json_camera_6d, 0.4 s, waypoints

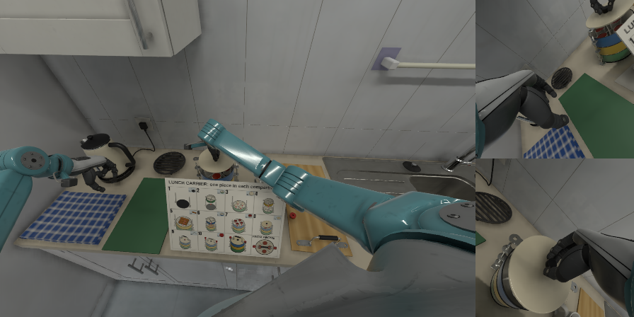R -93 -12 718, 0 70 71, -2 -71 70, 17, tips 15 29 125, 24 60 125, 7 62 125. L -442 77 575, 0 71 71, -16 70 -70, 30, tips 15 -16 124, 15 -78 125, 6 -44 74. Base. Head -26 45. Camera 722, 0 -71 -70
{"right": {"position": [-0.093, -0.012, 0.718], "rotation": [-1.000, 0.018, -0.013, -0.022, -0.712, 0.701], "gripper": 0.017, "thumb": [0.015, 0.029, 0.125], "index": [0.024, 0.060, 0.125], "middle": [0.007, 0.062, 0.125]}, "left": {"position": [-0.442, 0.077, 0.575], "rotation": [0.987, 0.109, -0.115, -0.159, 0.697, -0.699], "gripper": 0.030, "thumb": [0.015, -0.016, 0.124], "index": [0.015, -0.078, 0.125], "middle": [0.006, -0.044, 0.074]}, "base": [0.000, 0.000, 0.000], "head": [-0.451, 0.782]}

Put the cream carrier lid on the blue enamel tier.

{"right": {"position": [-0.096, -0.003, 0.726], "rotation": [-1.000, 0.015, -0.016, -0.022, -0.713, 0.700], "gripper": 0.002, "thumb": [0.015, 0.035, 0.122], "index": [0.023, 0.055, 0.124], "middle": [0.007, 0.060, 0.124]}, "left": {"position": [-0.441, 0.077, 0.575], "rotation": [0.987, 0.109, -0.115, -0.159, 0.697, -0.699], "gripper": 0.030, "thumb": [0.015, -0.016, 0.124], "index": [0.015, -0.078, 0.125], "middle": [0.006, -0.044, 0.074]}, "base": [0.000, 0.000, 0.000], "head": [-0.449, 0.782]}
